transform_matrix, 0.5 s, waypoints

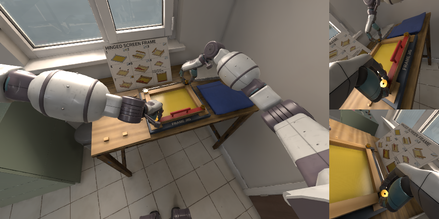R 816 -251 81, -2 -2 -100, 49 87 -3, 18, tips 21 38 152, 34 76 155, 9 79 155. L 537 -7 79, 0 1 -100, -85 52 0, 18, tips 21 -39 152, 34 -77 154, 8 -77 154. Base. Head -8 54. Camera 185 -9 641, 59 -8 -80, -13 -99 0
right matrix: -0.871 0.490 -0.023 0.816 0.491 0.871 -0.016 -0.251 0.012 -0.026 -1.000 0.081; gripper: 0.018; thumb: 0.021 0.038 0.152; index: 0.034 0.076 0.155; middle: 0.009 0.079 0.155
left matrix: -0.523 -0.853 0.002 0.537 -0.853 0.523 0.007 -0.007 -0.007 0.002 -1.000 0.079; gripper: 0.018; thumb: 0.021 -0.039 0.152; index: 0.034 -0.077 0.154; middle: 0.008 -0.077 0.154
base: 0.000 0.000 0.000
head: -0.134 0.935

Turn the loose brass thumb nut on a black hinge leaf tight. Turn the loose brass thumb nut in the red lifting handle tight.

right matrix: -0.257 0.966 -0.009 0.816 0.967 0.257 -0.006 -0.250 -0.004 -0.011 -1.000 0.080; gripper: 0.003; thumb: 0.023 0.044 0.151; index: 0.033 0.072 0.154; middle: 0.009 0.074 0.152
left matrix: -0.974 -0.226 -0.006 0.535 -0.226 0.974 -0.007 -0.007 0.007 -0.006 -1.000 0.079; gripper: 0.003; thumb: 0.022 -0.045 0.150; index: 0.032 -0.073 0.153; middle: 0.008 -0.072 0.152
head: -0.133 0.935
